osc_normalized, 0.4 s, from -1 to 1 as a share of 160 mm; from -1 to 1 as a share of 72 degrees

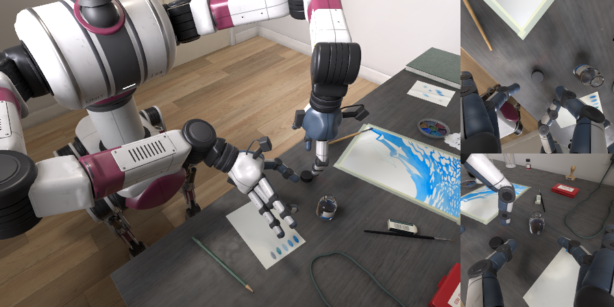R 730 131 801, 72 52 -46, 62 -78 8, 68, tips 0 -44 145, 23 102 129, 0 42 146, -23 99 133. L 701 232 817, 0 0 -100, 77 -63 0, 59, tips 0 40 145, 23 -101 131, 0 -37 146, -23 -101 131. Camera 943 -201 1296, -56 44 -70, 65 76 -4

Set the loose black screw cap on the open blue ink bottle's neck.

[-0.001, 0.002, 0.000, 0.000, 0.000, 0.000, -0.09, 0.000, 0.000, 0.000, 0.000, 0.000, 0.000, 0.000, 0.000, 0.000, 0.000, 0.000, 0.000, 0.002, -0.007, -0.119, 0.000, 0.000, 0.000, 0.28, 0.000, -0.054, 0.000, 0.000, 0.000, 0.000, 0.000, 0.034, 0.000, 0.000, 0.000, 0.000]
